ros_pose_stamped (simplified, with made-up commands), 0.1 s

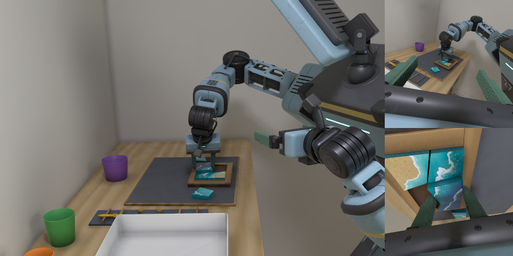R 418 -425 55, -14 -40 -90, 94 -33 0, 50. L 432 111 299, 0 -100 -7, -100 0 -2, 110. Base. Camera 930 927 567, -32 -91 -25, -94 35 -5
right_pose: {position: {x: 0.4177, y: -0.4253, z: 0.0550}, orientation: {x: 0.796, y: 0.563, z: -0.180, w: 0.126}}
right_gripper: {position: 0.0503}
left_pose: {position: {x: 0.4321, y: 0.1113, z: 0.2988}, orientation: {x: 0.513, y: -0.522, z: 0.486, w: 0.478}}
left_gripper: {position: 0.1100}
base: {forward: 0.0000, left: 0.0000, turn_left: 0.000}

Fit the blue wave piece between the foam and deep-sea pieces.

right_pose: {position: {x: 0.4177, y: -0.4253, z: 0.0503}, orientation: {x: 0.796, y: 0.564, z: -0.180, w: 0.126}}
right_gripper: {position: 0.0469}
base: {forward: -0.0001, left: 0.0002, turn_left: 0.000}
